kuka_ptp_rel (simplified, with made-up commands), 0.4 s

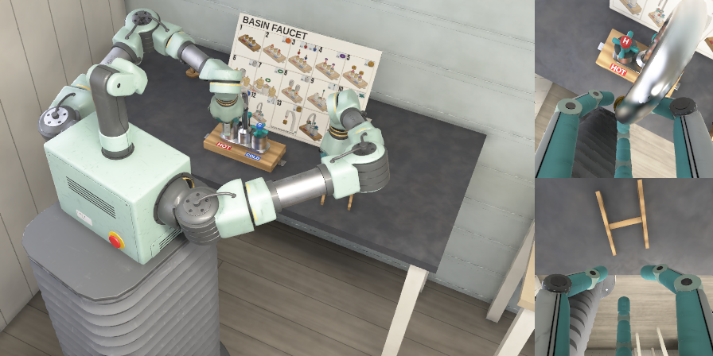R joints 105 41 -113 92 -107 92 -52, 540 -261 979, 0 0 -100, -33 -95 0, 50, tips 0 -32 146, 29 17 146, -29 17 146. L joints 104 16 -99 113 -138 120 32, 478 69 1029, 32 25 -91, 89 -40 21, 31, tips 0 24 146, 19 -12 146, -20 -12 146. Torso joints 383. Base. Camera -599 -828 2205, 58 40 -71, 60 -80 3

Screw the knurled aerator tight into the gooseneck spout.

R: PTP_REL {A1 -0.04, A2 0.03, A3 -0.01, A4 -0.11, A5 0.04, A6 -0.02, A7 -0.13}
R: GRIP(50.2)
L: PTP_REL {A1 -1.11, A2 13.73, A3 0.96, A4 7.54, A5 7.42, A6 -25.31, A7 -39.74}
L: GRIP(34.7)
L: SET_index({index_x 2.1, index_y -1.3, index_z 0.1})
L: SET_middle({middle_x -1.9, middle_y -0.9, middle_z 1.1})
